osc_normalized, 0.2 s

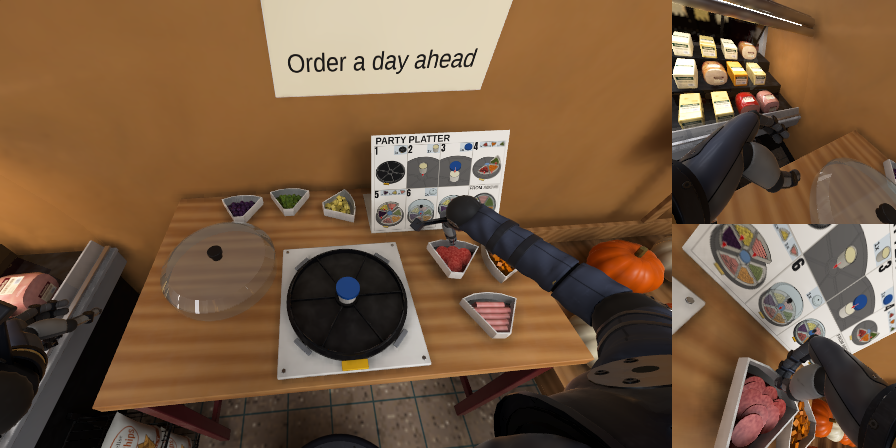R 525 -496 916, -19 -29 -94, 94 -34 -8, 0, tips 14 40 124, 21 53 125, 6 51 124, -10 40 60, -21 39 54. L 499 372 1046, 70 -33 -64, -42 -91 0, 52, tips 15 -13 124, 24 -80 125, 6 -80 125, -10 -40 66, -22 -39 60. Base. Head -17 47. Camera 127 -24 1545, 65 -20 -74, -29 -96 0

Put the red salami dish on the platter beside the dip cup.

[-0.052, 0.089, 0.221, -0.002, -0.005, 0.201, 1.00, 0.000, 0.035, -0.024, -0.001, -0.021, -0.010, 0.001, -0.020, -0.007, 0.001, 0.005, -0.016, -0.001, 0.007, -0.012, 0.000, 0.000, 0.000, 0.000, 0.000, 0.000, -0.09, 0.000, 0.000, 0.000, 0.000, 0.000, 0.000, 0.000, 0.000, 0.000, 0.000, 0.000, 0.000, 0.000, 0.000, 0.000, 0.000, 0.000, 0.000, 0.000, 0.000]
